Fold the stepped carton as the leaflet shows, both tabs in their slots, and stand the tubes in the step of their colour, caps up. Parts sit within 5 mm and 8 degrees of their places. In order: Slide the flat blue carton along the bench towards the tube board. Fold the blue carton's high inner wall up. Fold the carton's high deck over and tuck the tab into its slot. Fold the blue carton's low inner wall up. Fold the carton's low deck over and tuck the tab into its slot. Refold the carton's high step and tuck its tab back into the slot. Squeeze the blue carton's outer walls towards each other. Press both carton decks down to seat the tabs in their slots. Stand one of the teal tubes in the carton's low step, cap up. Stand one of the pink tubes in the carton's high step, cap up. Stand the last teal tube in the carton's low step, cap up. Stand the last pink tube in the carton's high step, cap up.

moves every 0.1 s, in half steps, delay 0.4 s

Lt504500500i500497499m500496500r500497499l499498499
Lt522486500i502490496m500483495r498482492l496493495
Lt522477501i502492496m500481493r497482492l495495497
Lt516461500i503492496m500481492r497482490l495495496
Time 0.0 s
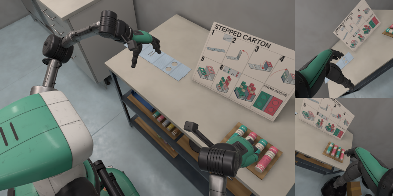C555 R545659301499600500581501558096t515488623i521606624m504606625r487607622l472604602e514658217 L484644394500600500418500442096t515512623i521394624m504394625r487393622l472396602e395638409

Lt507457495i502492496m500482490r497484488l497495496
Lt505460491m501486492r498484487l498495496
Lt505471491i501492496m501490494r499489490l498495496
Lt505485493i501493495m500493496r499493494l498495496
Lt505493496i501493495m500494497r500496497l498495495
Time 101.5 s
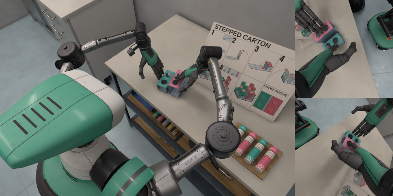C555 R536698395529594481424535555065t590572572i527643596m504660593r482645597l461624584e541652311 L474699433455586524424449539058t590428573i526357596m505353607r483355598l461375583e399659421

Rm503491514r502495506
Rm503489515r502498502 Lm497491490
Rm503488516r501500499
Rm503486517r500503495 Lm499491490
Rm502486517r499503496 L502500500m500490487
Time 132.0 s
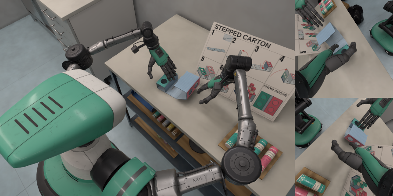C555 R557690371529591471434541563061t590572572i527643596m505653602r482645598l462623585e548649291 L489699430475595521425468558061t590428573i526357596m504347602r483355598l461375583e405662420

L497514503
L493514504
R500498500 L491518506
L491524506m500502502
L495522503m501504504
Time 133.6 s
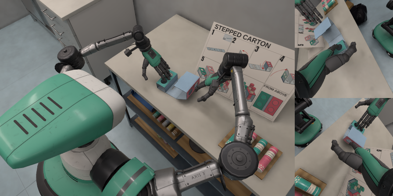C555 R555690375530591473432541561061t590572572i527643596m505653602r482645598l462623585e547649294 L482705432478596517420472553062t590428573i526357596m504345600r483355598l461375583e396665421

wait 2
R492504508495500497500 L495516503m501515514
R483506516495500495500 L497516503m501514514
R475502523 L497518503m501513513
R473494525 L496518501m500512512
R468494528501500504500 L498518500
R466500531506500507500
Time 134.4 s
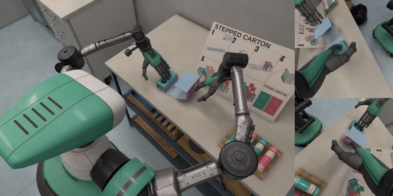C555 R555690375531591472432541561061t590572572i527643596m505653602r482645598l462623585e547649295 L483705432478596517420472553062t590428573i526357596m504346601r483355598l461375583e396665421

R468514530511500512500m499500499 Lm499512513
R472524527514500515500m499502496
R476534522517500519500m499503495 L496518501m499513513
R478540520519500520500 Lm499512512
R483538516517500519500m499500500 Lm499509510
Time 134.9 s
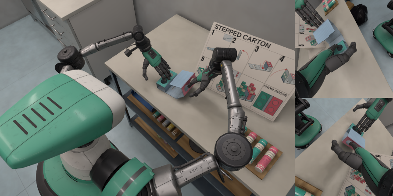C555 R547690381530591472432541561061t590572572i527643596m505653603r482645598l462623585e545648301 L483705432479596517420473553062t590428573i526357596m505346601r483355598l461375583e396665421

R487530513514500515500m500497506 Lm500509509
R494522510506500509500m499495508 Lm500506506
Lm501502502
Rm499488514 Lm502504504
R500508502m499491510 Lm502507507
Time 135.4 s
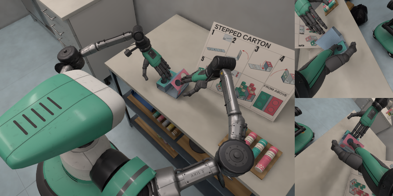C555 R540697387515598487427520566063t590572572i527643596m504657596r482645598l462623585e547655298 L483705432479596517420473554062t590428573i526357596m504346601r483355598l461375583e396665421

Rm498496505 Lm502509510
Rm497503496 Lm502513514
Rm497506492 Lm502512513
Rm497505492 Lm501511512
Rm497505492
